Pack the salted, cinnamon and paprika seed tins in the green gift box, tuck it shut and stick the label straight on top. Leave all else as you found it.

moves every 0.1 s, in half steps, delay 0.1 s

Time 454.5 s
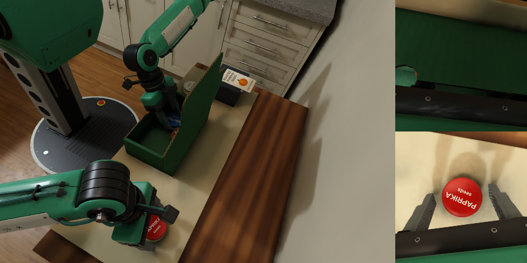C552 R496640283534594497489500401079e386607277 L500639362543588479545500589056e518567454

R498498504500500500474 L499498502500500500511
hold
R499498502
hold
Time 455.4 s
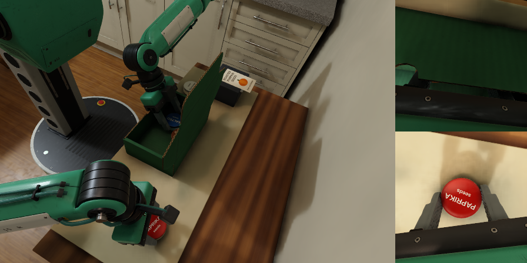C552 R495635284534594497489501401056e386605277 L500634362543588479545500589067e517563456

R473434586499518502500 L519406532495482517495
R477442603497528501500e528484501 L536426553489468530500
R485446609500534500500 L548452569486456542495
R494456618500534500500 L556468577483450549500
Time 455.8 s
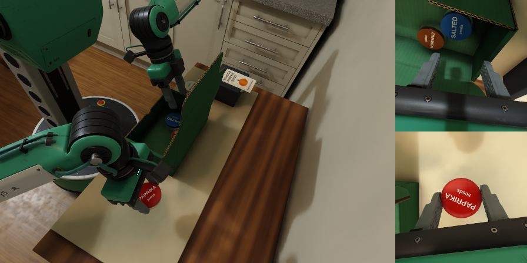C552 R490620305533594490470500405056e392602277 L507615372528594480523514596059e520560472

R500468620500528500500e578488521 L554474576483450549495
R505484622500518500500e576470520 L552478571485450550500
R509496620500508500500e574460521 L551476564485450548493
R510504607e567468523 L551476553483450549500
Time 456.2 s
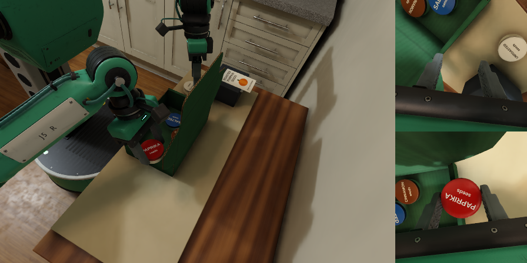C552 R491616327531594485456500410056e408596281 L517611386504597475483525595047e522567494

R509504585502500501500e554470521 L550474541484452547490
R503502549e533476514 L548474521484450547500
Re509490504 L540472498484450547497
R497500501 L530470476485450548500
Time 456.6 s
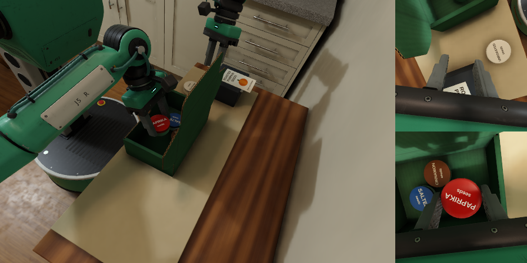C552 R492617342531594485456500410056e415591284 L528606392482590460441522578034e521573504

R498498499 L521466461484452547500e503516493
R498498499500500500500 L514468458486458542500e502512490
L509470460487462536500e502512490
L505482474493478521500e501512492
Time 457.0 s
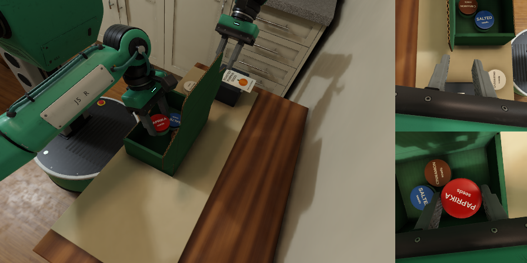C552 R492618342530594485456500410056e415591284 L533598384470575441412502548034e522576503

R499496502 L500492491497492507500e501500492
Le500504500
hold
hold
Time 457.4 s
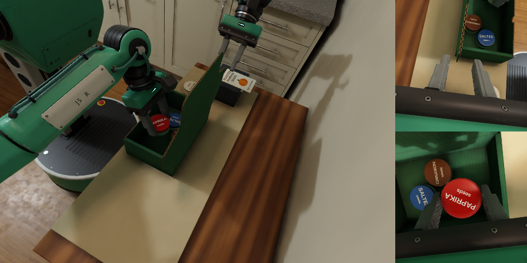C552 R492617342531594485456500410056e415591284 L533597382469573439410499545034e522576503

hold
hold
hold
L498498499
hold
